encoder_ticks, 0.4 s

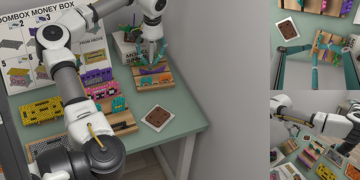R joints 106 -7 93 79 -100 -90 -49, 518 -535 928, -1 0 -100, 92 -38 -1, 20, tips 0 -16 200, 14 8 200, -14 8 200. Torso joints 264. Base. Camera -527 -46 2101, 61 -25 -75, -37 -93 1
3259,1964,3107,2944,905,1022,1495,20,0,-16,200,14,8,200,-14,8,200,264,0,0,2048

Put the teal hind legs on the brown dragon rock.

3235,1982,3132,2911,926,1052,1375,20,0,-15,199,14,8,200,-14,8,200,264,0,0,2048
